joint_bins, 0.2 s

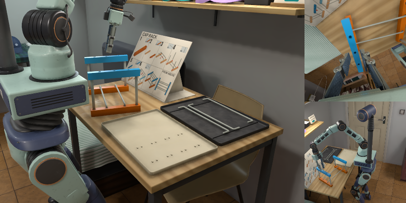R joints -34 37 7 84 9 66 54, 403 376 234, -23 8 -97, -31 -95 -1, 33. Torso joints 397. Base. Camera -189 -873 498, 52 77 -37, 83 -56 0

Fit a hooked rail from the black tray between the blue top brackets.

140 121 130 142 122 119 97 28 128 128 128 128
